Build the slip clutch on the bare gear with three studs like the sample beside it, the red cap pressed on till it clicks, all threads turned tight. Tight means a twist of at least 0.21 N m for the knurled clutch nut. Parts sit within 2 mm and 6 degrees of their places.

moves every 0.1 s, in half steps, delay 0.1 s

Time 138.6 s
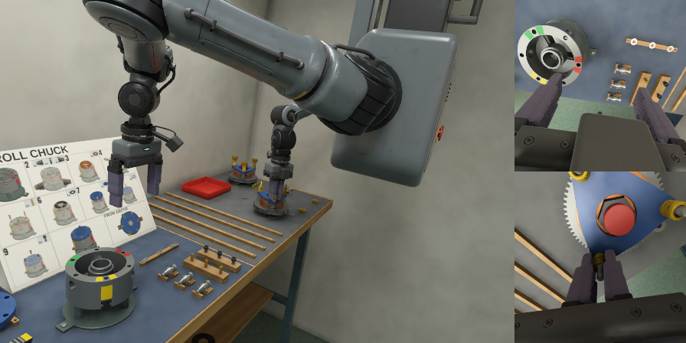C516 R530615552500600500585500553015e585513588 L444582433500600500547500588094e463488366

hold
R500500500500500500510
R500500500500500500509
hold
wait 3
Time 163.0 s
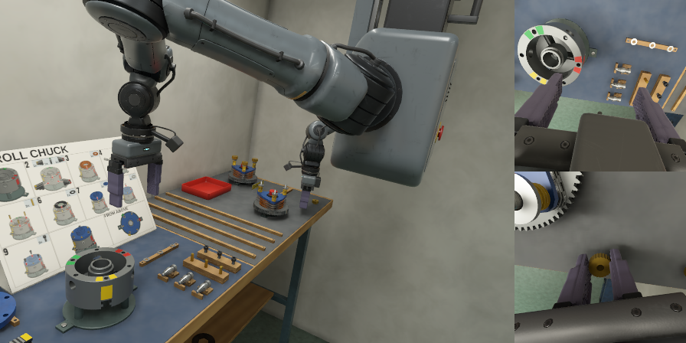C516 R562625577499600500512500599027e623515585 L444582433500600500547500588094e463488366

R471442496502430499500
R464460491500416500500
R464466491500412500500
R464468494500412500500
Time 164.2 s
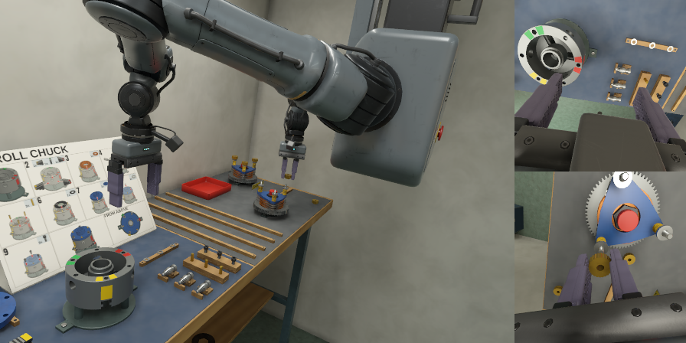C516 R541601573500600500400500500027e609509588 L444582433500600500547500588094e463488366

hold
R500500500
hold
hold
hold
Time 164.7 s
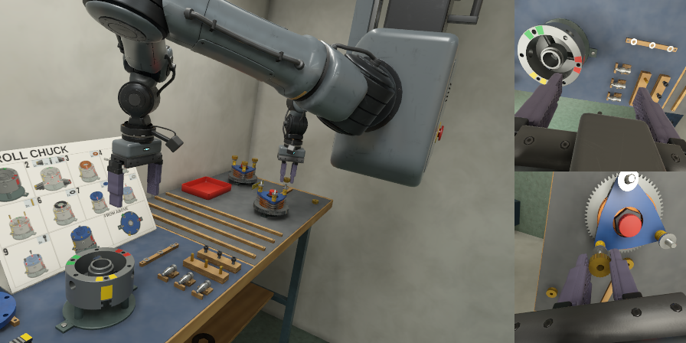C516 R541604573500600500400500497027e608510588 L444582433500600500547500588094e463488366

R500504500500504500500
R500508500500510500500
R500512500500510500500
R500512500500506500500
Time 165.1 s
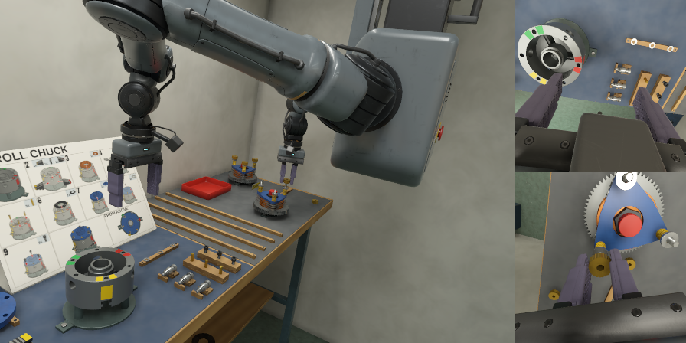C516 R541605573500600500400500501027e608511588 L444582433500600500547500588094e463488366

R499514498
R499516498500508500500
R500510500500550500500
R498502501501594502500e498498501
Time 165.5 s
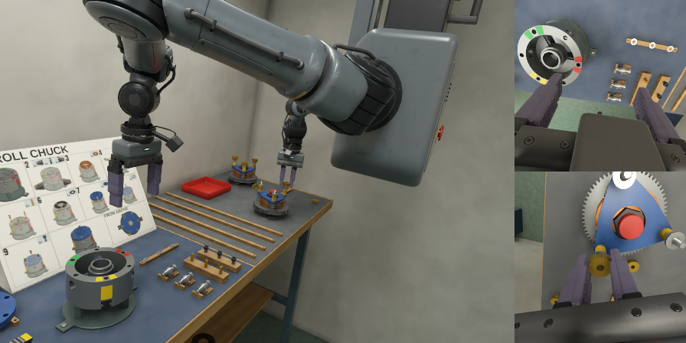C516 R541609573500600500401500510027e607512588 L444582433500600500547500588094e463488366

R498500501500614500500
R498500501500618500500
R498500501500618500500
R498500501500618500500
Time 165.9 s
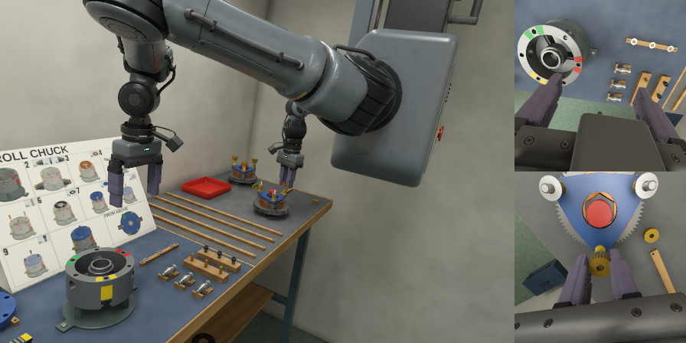C516 R541609573500600500443500582027e607512588 L444582433500600500547500588094e463488366

R498500501500618500500e498496501
R498500501500618500500
R498500501500618500500
R498500501500618500500
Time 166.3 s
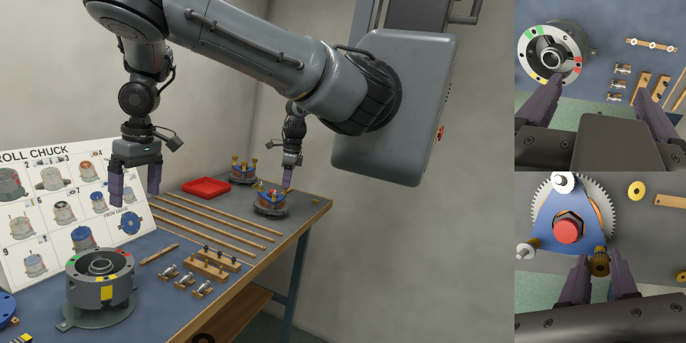C516 R541609573500600500528500596027e607512588 L444582433500600500547500588094e463488366

R498500501500618500500
R500500500500618500500
R500500500500618500500
R500500500500610500500e500500500
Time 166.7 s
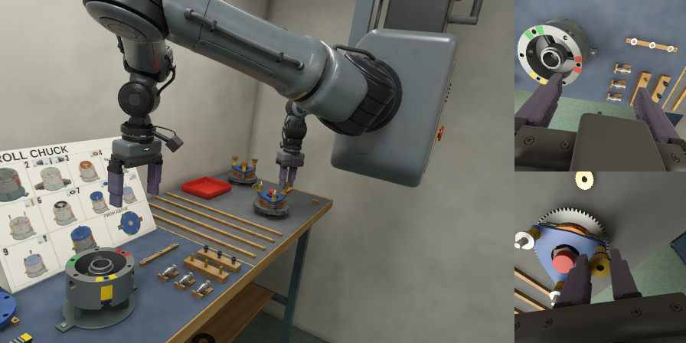C516 R541609574500600500593500538027e608514588 L444582433500600500547500588094e463488366

R500500500500568500500
R500500500500524500500
hold
hold
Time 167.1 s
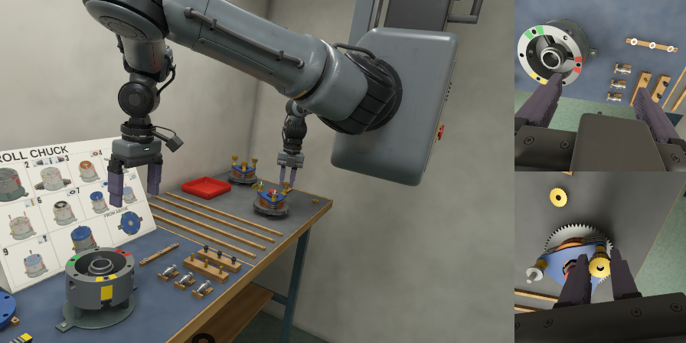C516 R541609574500600500600500497027e608514588 L444582433500600500547500588094e463488367

R498500501500500500510
R498500501500500500504
hold
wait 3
R501500494500498500500
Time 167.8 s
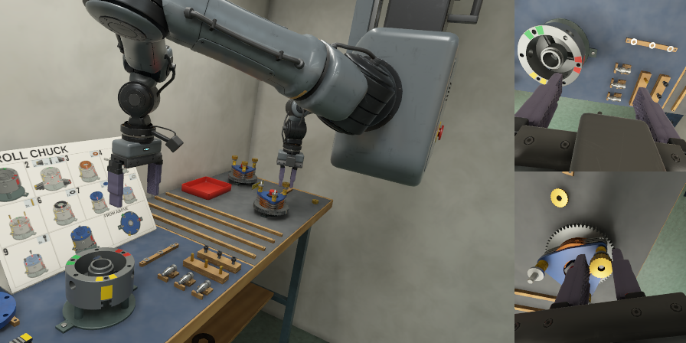C516 R541609574500600500600500497031e608514588 L444582433500600500547500588094e463488367

R496500477500492500500
R495500463500484500500
R505500472500478500500
R517500499500478500500
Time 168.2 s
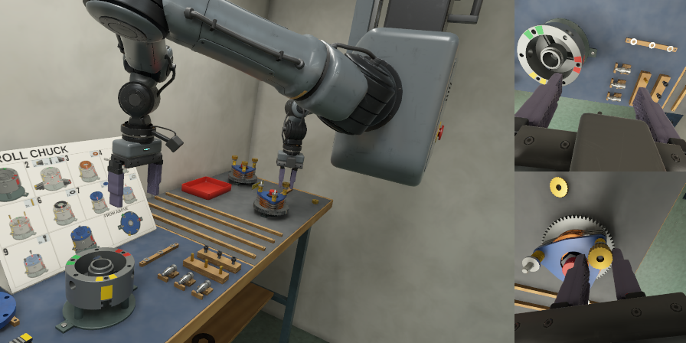C516 R541609569500600500600500503031e606514588 L444582433500600500547500588094e463488367

R512500542500480500500
R494500570500480500500
R482500554500480500500
R479500509500478500500
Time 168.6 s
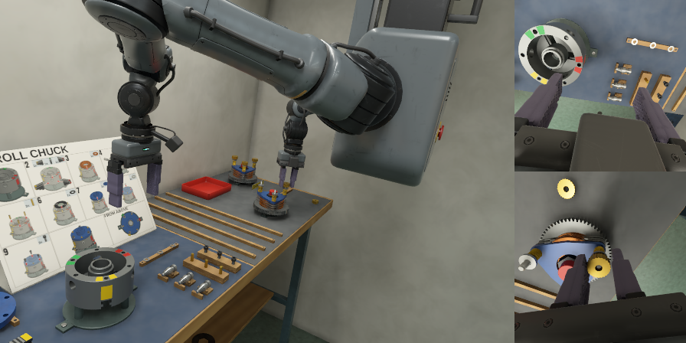C516 R541609576500600500598500520031e609514588 L444582433500600500547500588094e463488366

R495500457500478500500e484492503
R518500431500480500500e500494500
R526500450500480500500
R522502492500480500500
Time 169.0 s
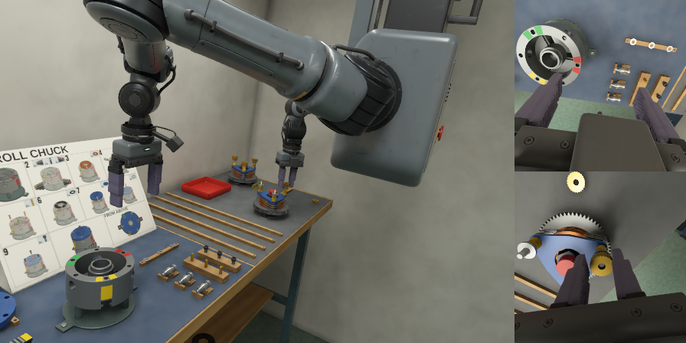C516 R541609571500600500594500535031e607513588 L445582433500600500547500588094e463488367

R496500542500480500500
R471498566498478501500
R466498547500480500500
R477500504502480499500
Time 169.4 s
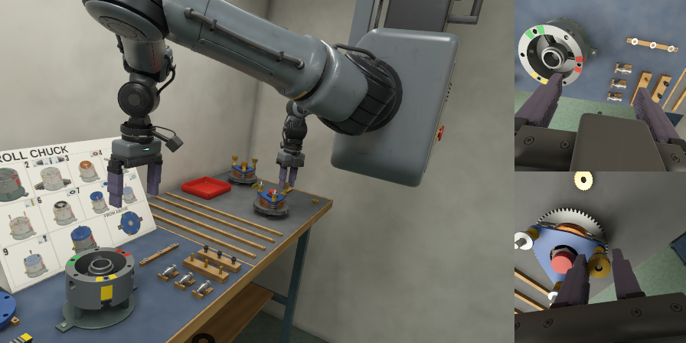C516 R540609576500600500586500550031e608513588 L444582433500600500547500588094e463488366

R509502458500478500500
R540502438500478500500
R541500458498480501500
R523500499498480501500
